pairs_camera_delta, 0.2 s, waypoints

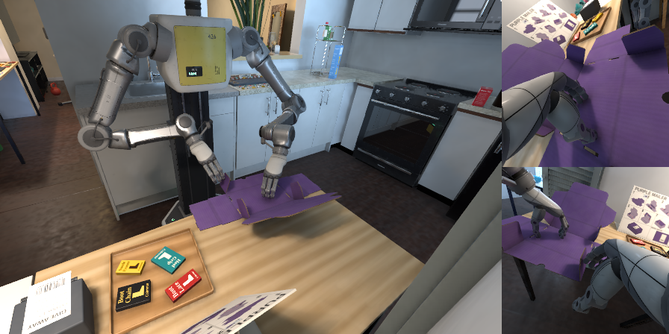R -144 23 971, 29 76 58, 46 43 -78, 81, tips 11 2 134, 25 100 136, 7 99 135, -11 100 131. L 75 90 951, -4 85 53, 34 -48 81, 66, tips 12 -8 134, 25 -91 135, 6 -90 135, -11 -92 131. Base. Camera 1397, 5 -84 -53

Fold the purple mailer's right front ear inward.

R: position x=+30 y=+7 z=+33 rotation rx=-4.8 ry=-7.2 rz=+10.9 grip=+1 thumb thumb_x=+0 thumb_y=+0 thumb_z=+0 index index_x=+0 index_y=+0 index_z=+0 ring ring_x=+0 ring_y=-1 ring_z=+0 | L: position x=-1 y=+7 z=+8 rotation rx=+0.5 ry=-0.2 rz=+0.0 grip=-1 thumb thumb_x=+0 thumb_y=-2 thumb_z=+0 index index_x=+0 index_y=+1 index_z=+0 middle middle_x=+0 middle_y=-1 middle_z=+0 ring ring_x=+0 ring_y=+0 ring_z=+0 | base forward=+0 left=+0 turn_left=+0.0
